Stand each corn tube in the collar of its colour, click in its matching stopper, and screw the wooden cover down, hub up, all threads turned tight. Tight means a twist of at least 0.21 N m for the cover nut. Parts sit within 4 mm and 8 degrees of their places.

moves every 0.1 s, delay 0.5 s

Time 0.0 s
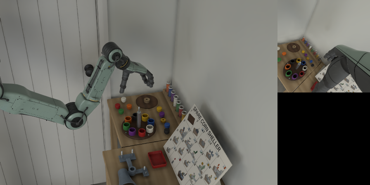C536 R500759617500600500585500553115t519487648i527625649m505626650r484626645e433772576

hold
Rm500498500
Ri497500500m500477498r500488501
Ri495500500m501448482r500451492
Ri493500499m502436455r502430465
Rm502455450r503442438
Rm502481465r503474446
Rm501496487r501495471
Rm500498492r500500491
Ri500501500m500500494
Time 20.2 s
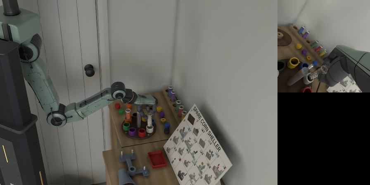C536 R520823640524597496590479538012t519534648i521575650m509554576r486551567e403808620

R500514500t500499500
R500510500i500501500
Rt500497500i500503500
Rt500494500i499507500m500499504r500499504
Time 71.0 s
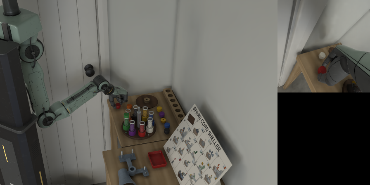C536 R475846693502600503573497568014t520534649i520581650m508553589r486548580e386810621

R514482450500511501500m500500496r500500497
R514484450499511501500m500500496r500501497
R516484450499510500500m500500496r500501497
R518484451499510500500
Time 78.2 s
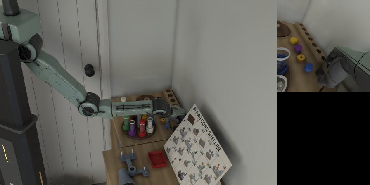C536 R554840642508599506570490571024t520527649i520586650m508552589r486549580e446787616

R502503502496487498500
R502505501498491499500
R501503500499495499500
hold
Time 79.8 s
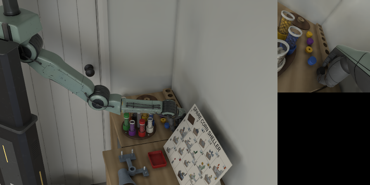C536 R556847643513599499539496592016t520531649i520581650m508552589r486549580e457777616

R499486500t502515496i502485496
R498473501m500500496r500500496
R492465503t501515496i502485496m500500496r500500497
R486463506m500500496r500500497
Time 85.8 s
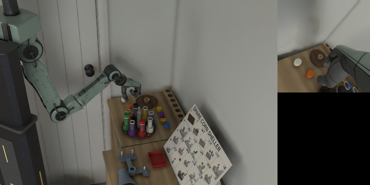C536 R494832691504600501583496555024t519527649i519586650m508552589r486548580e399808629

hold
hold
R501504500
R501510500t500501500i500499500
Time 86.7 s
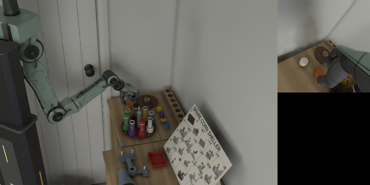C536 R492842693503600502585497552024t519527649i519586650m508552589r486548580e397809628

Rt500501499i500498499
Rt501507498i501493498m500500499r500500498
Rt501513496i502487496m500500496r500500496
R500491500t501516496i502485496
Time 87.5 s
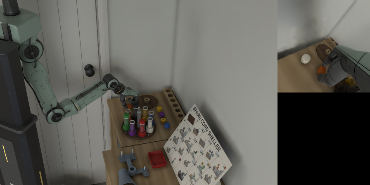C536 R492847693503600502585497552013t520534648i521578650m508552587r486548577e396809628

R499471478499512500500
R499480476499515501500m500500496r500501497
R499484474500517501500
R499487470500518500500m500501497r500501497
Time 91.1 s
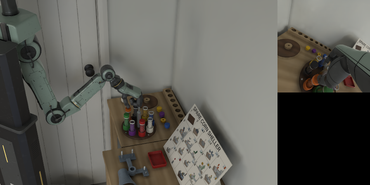C536 R499821658503600501600497499022t519528648i519586650m508553589r486548579e399809626

R499484505500498498500t501496501
R496479511500496498500t500499500
R492491522501492500500t500501499
R490507532502487501500
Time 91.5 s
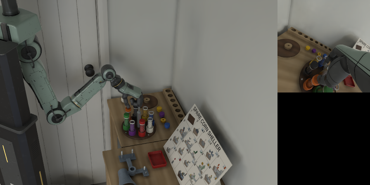C536 R498821658502600501600498498022t519528649i519586650m508553589r486548579e399809626

R489518538503484501500
R489521540503484501500
R489522540503484501500
R488522540504484500500
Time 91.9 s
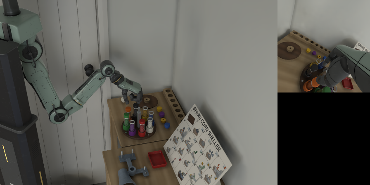C536 R497815664503600501600497505025t520526649i519586650m508553589r486548579e401808628

R488522541504484500500
R488521540504484501500
R489521540504484501500
R489522539504484501500
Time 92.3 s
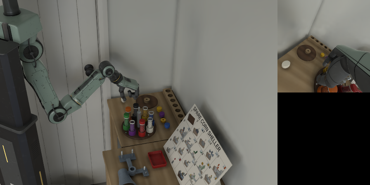C536 R492824681500600505596498529024t520527649i519586650m508553589r486548579e398809628

R491520531503488501500
R494517521502492500500
R498510510502496500500
hold
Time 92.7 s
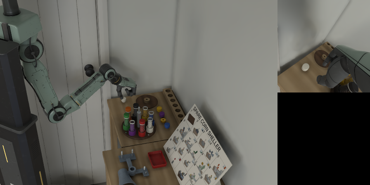C536 R486834699497600509586497552024t520527649i519586650m508553589r486548579e398809630

hold
R499506500
R499513500t499501500i500498500
R500515500t500504500i501495500
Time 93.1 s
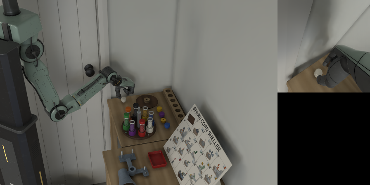C536 R483841709495599511578497563024t520527649i519586650m508553589r486548579e399808631

R500513500i501495500
R500508500t500504500i501495500
Rt499504500i500495500
Ri500495500
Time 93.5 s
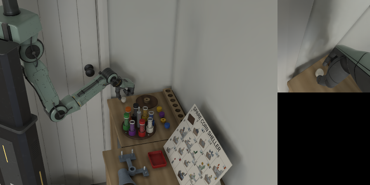C536 R483844709495599512578496563023t520527649i520585650m508553589r486548579e398808631

Rt500504500i500495500
Rt501504499i501495499m500500499
R501497500t501510497i501490497m500500496r500500497
R502484498t501515496i502485495r500500496
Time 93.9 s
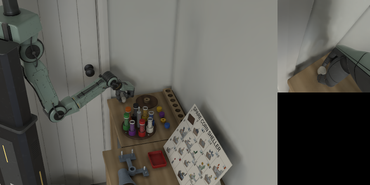C536 R483847709495599512578496563016t520532649i521580650m508553589r486548579e397809630

R506470494i502486496m500500496
R517467483500504500500t501516496i502486496m500500496r500500497
R528471472500509500500t502516496m500500496r500500497
R533479466500511501500m500500496r500501497
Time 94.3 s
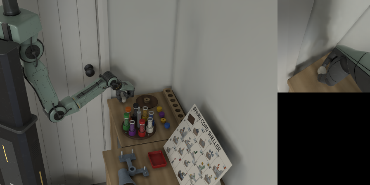C536 R483847709495599512578496563014t519533649i521578650m508553588r486548579e397809630

R536484464499512501500m500500496r500501497
R537485463499512500500
R536485463499512499500m500500497r500501497
R534486462499512500500
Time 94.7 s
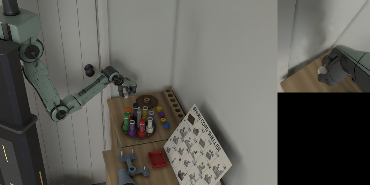C536 R491834702496599513582496557013t519533648i521577650m508553583r486548574e402808631

R533485461500512500500m500501497r500501497
R528485458500512499500
R522486454499512499500
R515486451499511500500
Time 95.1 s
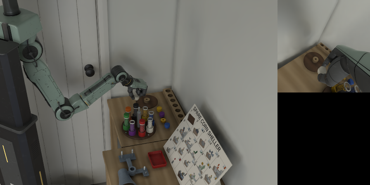C536 R507827686498599513591497541013t519533648i521577650m508553578r486550571e410806631

R509486450499511500500
R503489450499511500500
R498496453500510500500
R497510468500506500500
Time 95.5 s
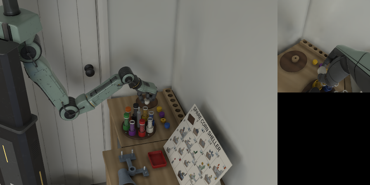C536 R520820667501599513597496524013t519533648i521577650m509554576r486551568e417804628

R498520485499502500500
R499515495
R500506500
hold
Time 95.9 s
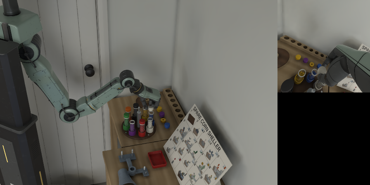C536 R522816644503599513600496507013t519533648i521577650m509554575r486551568e417804622

hold
R500501500t501512497i501489497r500501500
R500504499t500504499i500496499
R500508499t500499500i500501500r500499500
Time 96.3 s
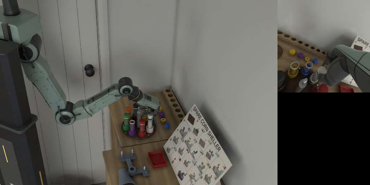C536 R522822640503599513600497506013t519533648i521577650m509554575r486551568e414805621

R499510500r500499500
R499507500t500499500
Ri500501500
Rt500497500i499503500
R500498500t500494500i499507500m500499504r500499503
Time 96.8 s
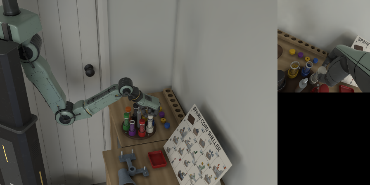C536 R522823640503599512600497506014t519533648i520578650m509554575r486551568e413805621

R500487500t500495500m500499507r500499506
R503477501t500498500m500500507r500499509
R514483501i500501500m499500507r500499507
R524495501m499500503r500499505
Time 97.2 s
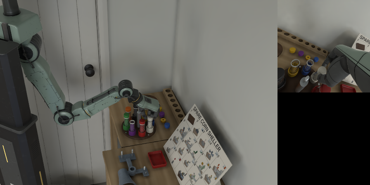C536 R521825640503599513600497506017t519531648i520579650m509554575r486550568e412806621

R519503501m500500503r500500503
R508507500m500500503
R500512500
R497515500m500500503
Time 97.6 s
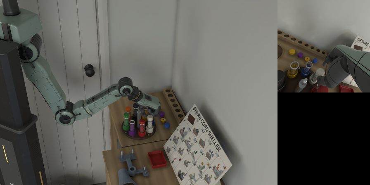C536 R524819640503599512600496506024t519526648i520586650m508553584r486549576e417804621

R498515500
R500515501t501498501
Rt500496502
Rt500495502
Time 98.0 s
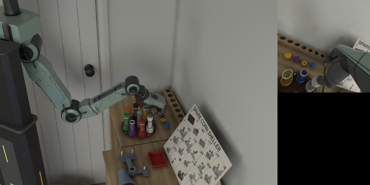C536 R529821640503599513600497506024t519527648i520586650m508553587r486549579e420803621

R499513501
R499505501t501495502
R500495501
R507489505499500499500t501494501
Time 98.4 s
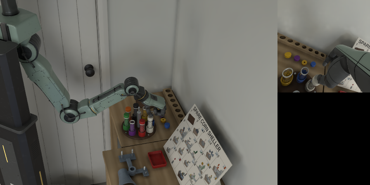C536 R529821640502599513600497506021t519530647i520586650m508553589r486549579e421802621

R514488510497499498500t500499500
R523501515494497498500t500502499
R530515519493495499500
R528524517494496499500
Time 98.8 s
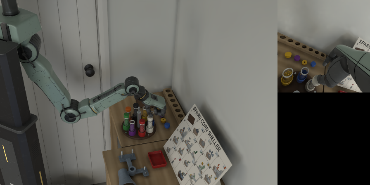C536 R529820640502599512600498506025t520525650i520586650m508553589r486549579e421803621

R521527513496498499500t499501500
R513529508498499499500
R508529505
R503529502
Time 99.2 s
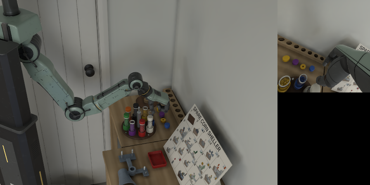C536 R537820645503600506600497509025t520525649i520586650m508553589r486549579e429798625

R501526501
R500516500
hold
hold
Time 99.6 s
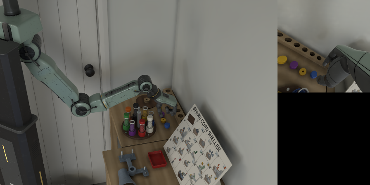C536 R546833650503600501599497513024t519527649i520586650m508553589r486549579e432796627

hold
hold
R501507500
R500513500t500503500i500498500
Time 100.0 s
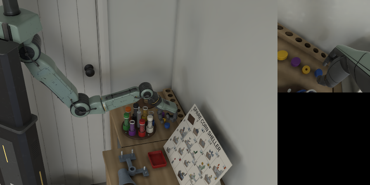C536 R546841651503600501599497513024t519527649i520586650m508553589r486549579e431797627

R500515500t500506500i500495500
R500513500i500495500
R500508500t500506500i501494500
Rt500505500i501494500
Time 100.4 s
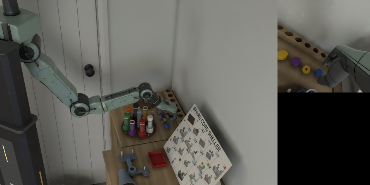C536 R546841651503600501599496513024t519527649i520586650m508553589r486549579e431797627

Rt500505500i501494500
Rt500504499i500496499
Rt501510497i501491497m500500497r500500497
R499498500t501515495i502485495m500500496
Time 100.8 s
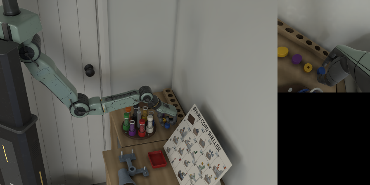C536 R546847651503600501599497513016t520532649i520582650m508553589r486549579e430798627

R499487500r500500496
R498473500t501516496i502485496m500500496r500500497
R493462501m500500496r500500497
R487458502t502516496m500500496r500501497
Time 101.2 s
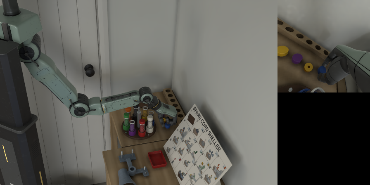C536 R546847651503600501599497512013t519534649i520579650m508553589r486549579e430798627

R479460503500499500500m500500496r500501497
R471464504500497501500
R464471506500496501500m500500497r500501497
R462480506499496501500m500500497r500501497
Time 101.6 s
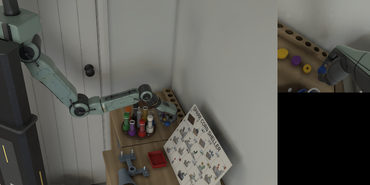C536 R545837651504600501599496512012t519535649i520578650m508553583r486549574e430798627

R470496504499497501500
R482509503500498501500m500501498r500501498
R492510501
hold
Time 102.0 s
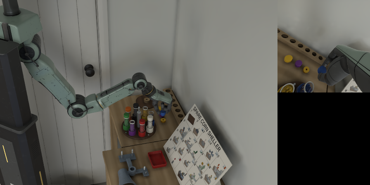C536 R535822652504600501599495515012t519535649i520579650m508553579r486550571e424801627

R500501500
hold
Rt502512497i502489497
R499503500t500504499i500496499
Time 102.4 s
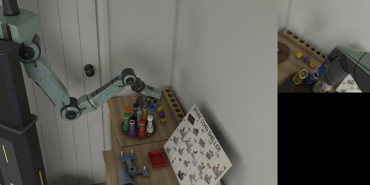C536 R523821654504600501598496519012t519535649i520579650m508554576r486551568e417804626

R499506500t500499500i500501500
R499509500
R499510500t500499500
Ri500501500
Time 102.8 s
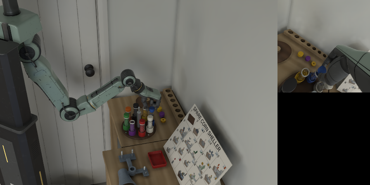C536 R523821654504600501598496519013t520535649i520579650m508554576r486551568e417804626

R500502500t500497500i500503500
Rt500493500i499507500m500499504r500499503
R500498500i499505500m500499507r500499506
R500487500t500496500i499502500m500500507r500499506
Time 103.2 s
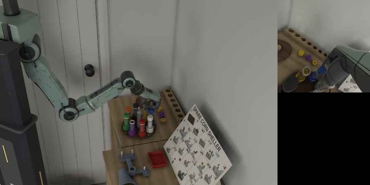C536 R523825654503600501598496519015t519533649i520580650m508554576r486551568e416804626

R502477500t500499500i500499500m500500507r500499507
R514483503m500500503r500499506
R524495505m499500503r500499505
R519503504m499500503
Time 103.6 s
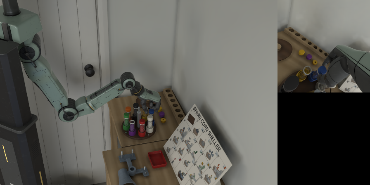C536 R523825654504600501598496519024t519527649i519586650m508553580r486550571e416804626

R508507502r500499501
R501512500m500500502
R498515499m500500502
R498517499
